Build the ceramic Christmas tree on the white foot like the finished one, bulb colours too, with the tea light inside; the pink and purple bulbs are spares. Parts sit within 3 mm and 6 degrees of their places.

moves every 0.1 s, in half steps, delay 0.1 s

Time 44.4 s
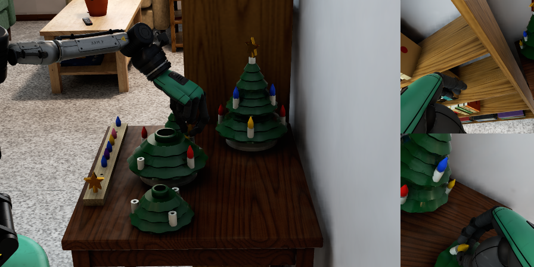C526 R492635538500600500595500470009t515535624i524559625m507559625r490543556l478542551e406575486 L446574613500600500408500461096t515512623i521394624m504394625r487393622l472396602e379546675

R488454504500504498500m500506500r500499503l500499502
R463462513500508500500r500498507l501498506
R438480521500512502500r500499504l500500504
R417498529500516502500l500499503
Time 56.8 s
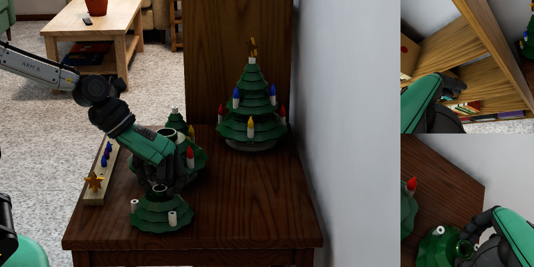C526 R480641482500600500599500486025t515526623i524565626m506567623r490540564l479539557e382554470 L446574613500600500408500461096t515512623i521394624m504394625r487393622l472396602e379545675

R498498498r500500497
R498484500i498483495l500500498
R501462504r500500497l500500498
R499440508
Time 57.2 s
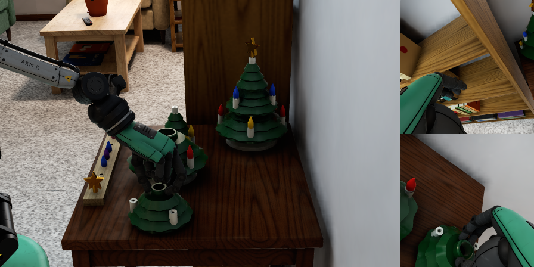C526 R480638482499600499599501486024t513526624i525564626m506566624r490540561l479540555e381553470 L446574612500600500408500461096t515512623i521394624m504394625r487393622l472396602e379545675

R499424522t505523493r500501497l500501498
R497416537
R498422557500498500500
R500434573r499501498l500501498
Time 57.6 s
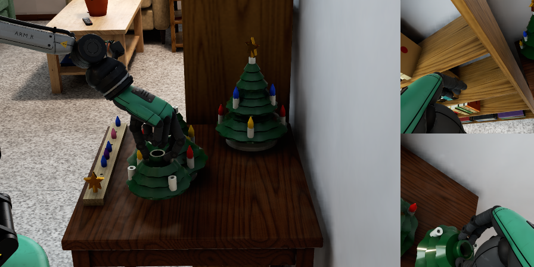C526 R479622488500600499599500487024t514526624i525564626m506566624r490541558l479541552e377549469 L446574612500600500408500461096t515512623i521394624m504394625r487393622l472396602e379545675

R500452587e510514501
R499464595e518524502
R499474597502498500500t505523492m500493497r500502499
R499482593
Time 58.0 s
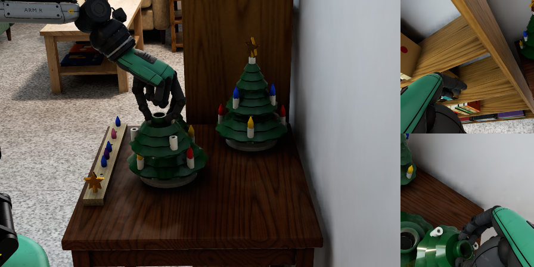C526 R480612507500600500599500487024t514526624i525564626m506566624r490542556l478542551e379551470 L446574612500600500408500461096t515512623i521394624m504394625r487393622l472396602e379546675

R499492583
R499500569
R500510544
R499518522
